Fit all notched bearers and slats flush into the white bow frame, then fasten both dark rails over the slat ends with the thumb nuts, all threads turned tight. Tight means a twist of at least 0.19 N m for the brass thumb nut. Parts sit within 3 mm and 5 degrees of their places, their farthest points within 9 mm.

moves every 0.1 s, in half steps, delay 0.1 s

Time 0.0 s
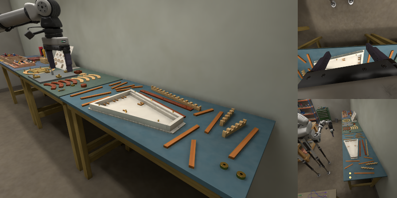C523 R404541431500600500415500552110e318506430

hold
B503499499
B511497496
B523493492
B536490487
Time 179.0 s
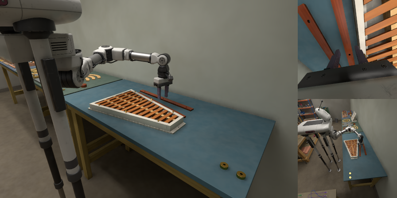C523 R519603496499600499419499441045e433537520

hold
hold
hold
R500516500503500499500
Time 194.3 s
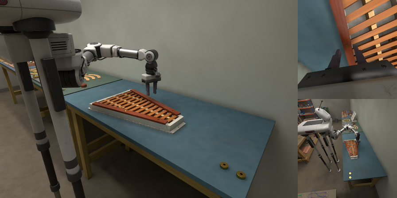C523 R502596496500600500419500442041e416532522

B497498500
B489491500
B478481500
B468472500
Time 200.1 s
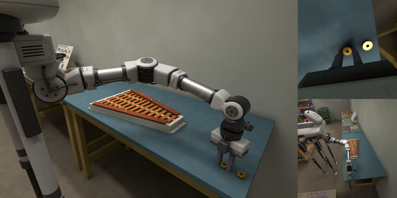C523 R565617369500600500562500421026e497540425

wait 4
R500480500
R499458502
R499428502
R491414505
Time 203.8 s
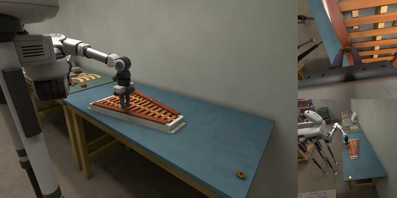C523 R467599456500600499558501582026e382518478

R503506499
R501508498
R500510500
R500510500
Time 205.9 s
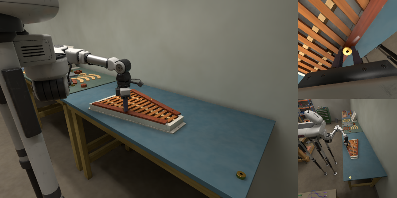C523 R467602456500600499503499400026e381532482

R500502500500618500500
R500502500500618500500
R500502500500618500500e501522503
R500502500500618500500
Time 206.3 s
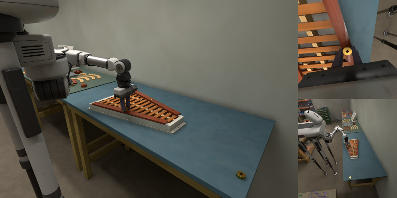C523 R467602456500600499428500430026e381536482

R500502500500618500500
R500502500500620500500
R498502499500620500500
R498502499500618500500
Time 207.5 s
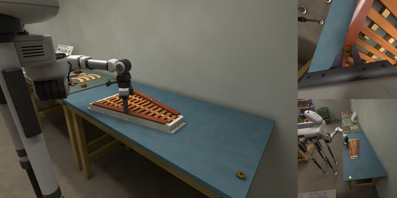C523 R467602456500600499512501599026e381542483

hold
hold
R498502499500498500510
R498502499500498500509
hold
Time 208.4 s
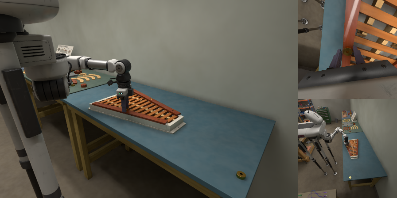C523 R467602456500600499517501599035e380543483

R502500501500454500500
R502500501500412500500
R502500501500388500500
R500500500500382500500e500496500
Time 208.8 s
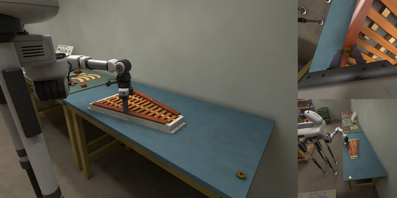C523 R467602456500600499477501597035e381541483

R500500500500380500500
R500500500500382500500
R500500500500382500500
R500500500500382500500
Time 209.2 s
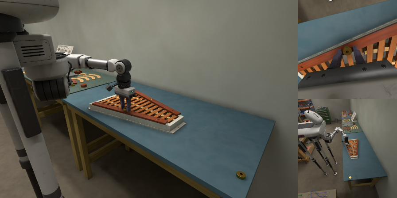C523 R467602456500600500412500548035e381539483

R500500500500382500500
R501500498500382500500
R500500500500382500500
R500500500500382500500e498494499
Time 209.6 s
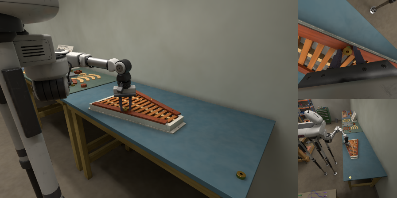C523 R467602456500600500406499467035e381536482

R500500500500382500500
R500500500500382500500
R500498500501382498500
R500498500501380498500
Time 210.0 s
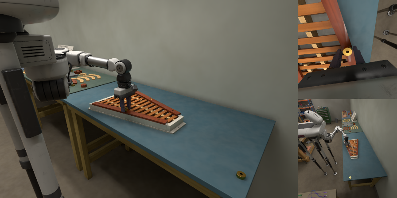C523 R467602456499600499461499408035e381534482

R500500500500382500500
R500502500500382500500e503490499
R500500500500382500500
R500500500500382500500
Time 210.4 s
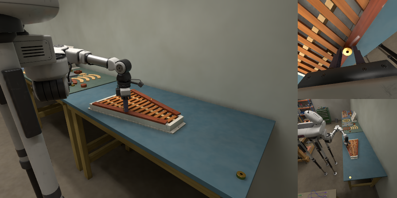C523 R467602456500600500543500410035e381531481

R500500500500382500500
R500500500500382500500
R500500500500382500500
R500500500500382500500e499484497
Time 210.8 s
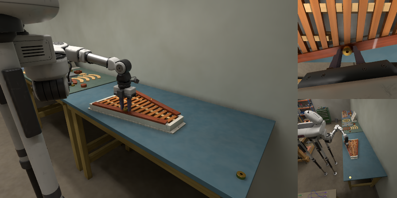C523 R467602456500600499596500471035e382526481

R500500500500382500500
R500500500500382500500
R500500500500382500500
R500500500500388500500
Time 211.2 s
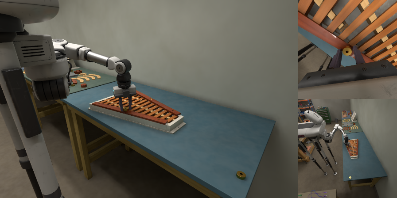C523 R467602456500600499586501552035e382522480

R501500498500428500500
R500500500500470500500
R500500500
R500500500500500500465
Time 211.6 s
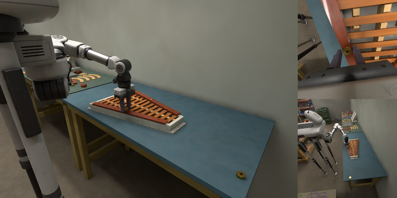C523 R467602456500600499556501583035e383520479

hold
hold
hold
hold
hold
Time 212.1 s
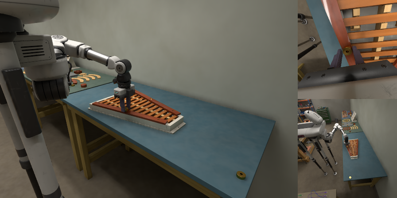C523 R467602456500600499556501583025e383520479

hold
hold
R500500500500546500500e496516505
R500500500500594500500
R500500500500616500500
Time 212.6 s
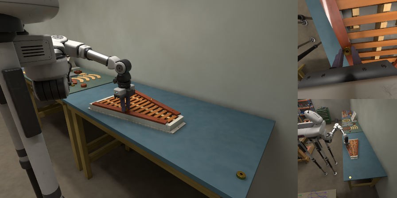C523 R467602456500600499572501569025e382522480

R500500500500618500500
R500500500500618500500
R500500500500618500500
R502500501500618500500e498526506
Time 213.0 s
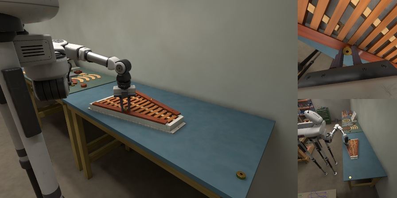C523 R467602456500600499600500493025e382526481

R502500501500618500500
R502500501500618500500
R502500501500618500500
R502500501500618500500
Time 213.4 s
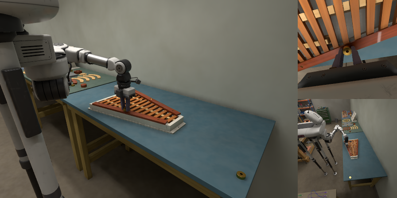C523 R467602456500600499562500422025e381530481

R502500501500618500500
R502500501500620500500
R502500501500620500500e498522504
R502500501498618499500
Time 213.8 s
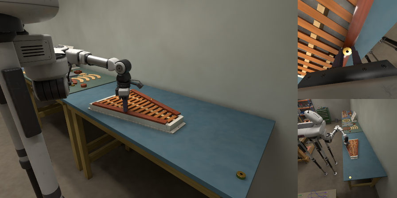C523 R467602456499600500483499401025e381534482

R503500499498618499500
R503500499500618500500
R503500499500618500500
R501500498500618500500
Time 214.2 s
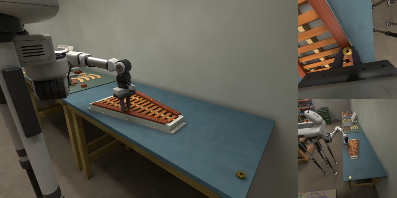C523 R467602456500600500416500446025e381537482

R501500498500618500500
R501500498500620500500
R501500498500620500500e499518502
R501500498500618500500
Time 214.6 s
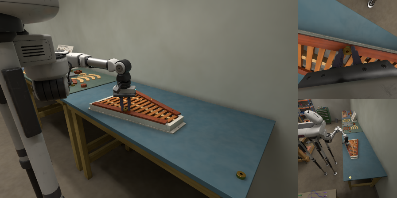C523 R467602456500600500404500527025e381539483

R501500498500618500500
R500500500500618500500
R500500500499618502500
R498500499500618500500
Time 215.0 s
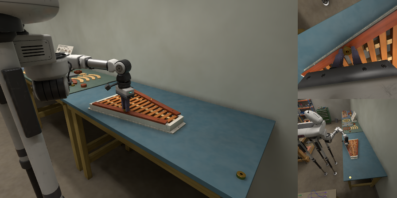C523 R467602456500600499455501589025e381541483

R500500500500612500510
R500500500500572500500
R500500500500530500500
hold
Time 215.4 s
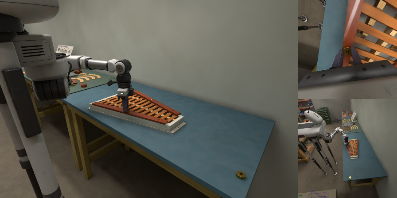C523 R467602456500600499517501599025e381542483

hold
hold
hold
hold
R498500499500452500500e503502499
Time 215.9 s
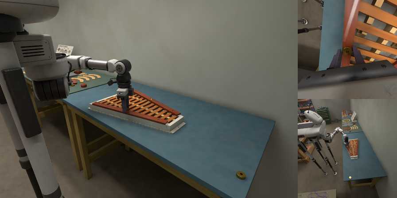C523 R467602456500600499517501598035e381542483

R498500499500406500500
R500500500500384500500
R500500500500382500500
R500500500500382500500
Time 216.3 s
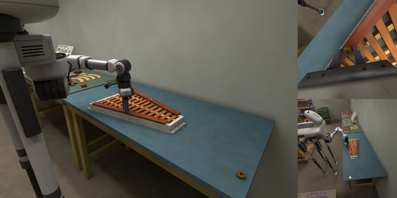C523 R467602456500600500447501585035e381541483

R500500500500382500500
R500500500500382500500e500494500
R500500500500382500500
R500500500498382499500
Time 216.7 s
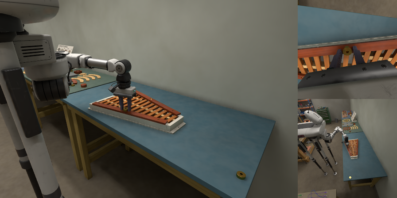C523 R467602456500600500402500518035e381539483

R500500500498382499500
R500500500500380500500
R500500500500382500500
R500500500500382500500
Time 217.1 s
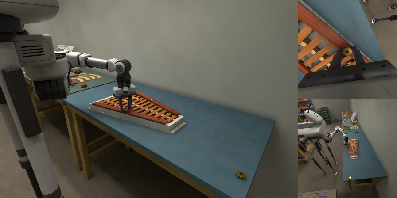C523 R467602456500600499421500439035e381536482

R500500500500382500500e503492499
R500500500500382500500
R500500500500382500500
R500500500500382500500
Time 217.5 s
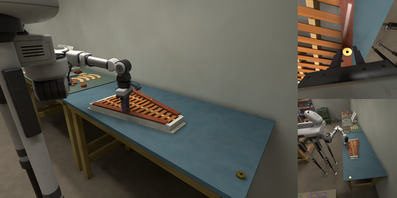C523 R467602456500600499492499400035e381534482

R500500500500382500500
R500500500500382500500
R500498500500382500500e501488498
R500498500500382500500
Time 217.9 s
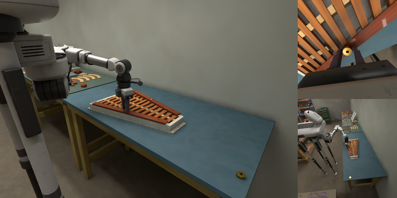C523 R467602456500600499569500427035e381530481

R500500500500382500500
R500502500500382500500
R500500500500382500500
R500500500500382500500
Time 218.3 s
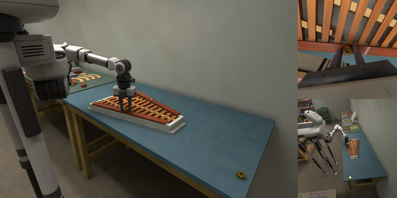C523 R467602456500600499600500502035e382526481

R500500500500380500500e504482495
R500500500500380500500
R500500500500390500500
R500500500500428500500
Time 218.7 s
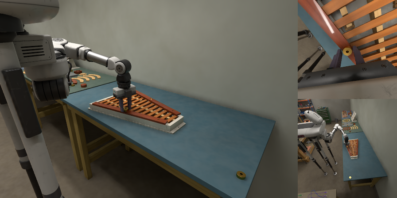C523 R467602456500600499566501575035e382522480

hold
hold
R500500500500500500465
hold
hold
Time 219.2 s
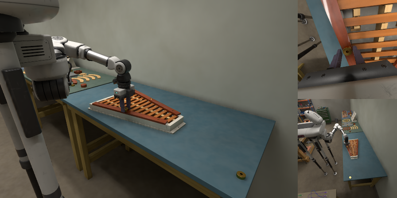C523 R467602456500600499556501583035e382521479

hold
hold
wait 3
R500500500500546500500
R500500500500594500500e498522506
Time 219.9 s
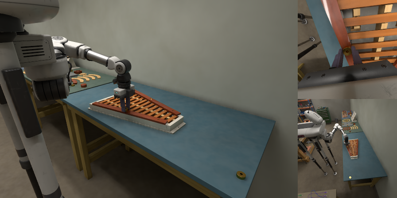C523 R467602456500600499558501582026e382522480

R500500500500618500500
R500500500500618500500
R500500500500618500500
R500500500500618500500
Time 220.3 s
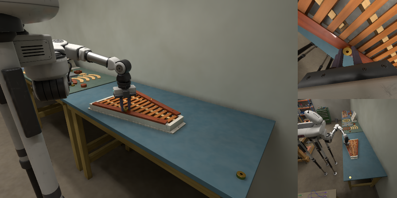C523 R467602456500600499599500514026e382526481

R500500500500618500500e496524505
R500500500500618500500
R500500500500618500500
R500500500500618500500
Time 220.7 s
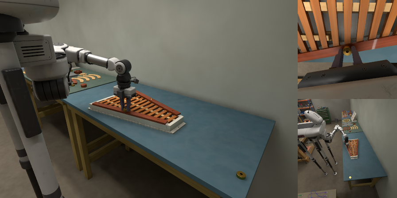C523 R467602456500600499577500436026e381530481

R500500500500618500500
R500500500500618500500
R500500500500618500500
R500500500500618500500
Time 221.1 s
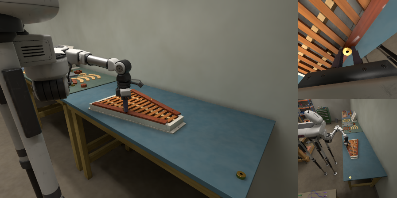C523 R467603456500600499504499400026e381533482

R500500500500618500500e497520503
R500500500500618500500
R500500500500618500500
R500500500500620500500
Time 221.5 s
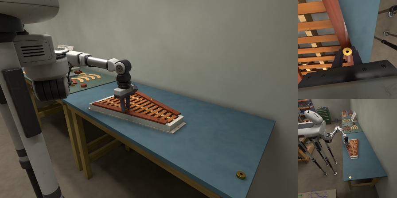C523 R467603456500600500429500430026e381536482

R500500500500620500500
R500500500500618500500
R500500500500618500500e502516501
R500500500500618500500
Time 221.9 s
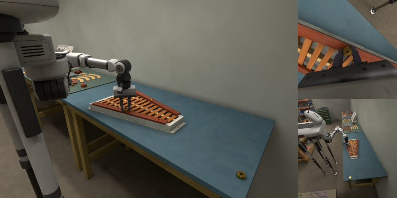C523 R467603456500600500400500506026e381539482

R500500500500618500500
R500500500500618500500
R500500500500618500500
R500500500500618500500
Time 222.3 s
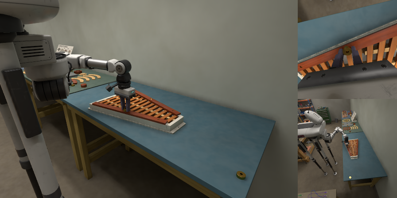C523 R467603456500600499438501578026e381541483

R500500500500618500500
R500500500500612500510e502514501
R500500500500572500509
R500500500500530500500
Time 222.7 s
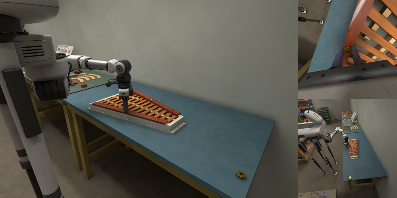C523 R467603456500600499512501599026e381543483

hold
hold
hold
hold
hold
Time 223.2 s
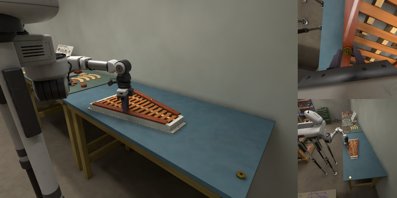C523 R467603456500600499517501598035e381543483

R500500500500452500500
R500500500500406500500
R500500500500384500500
R500500500500382500500
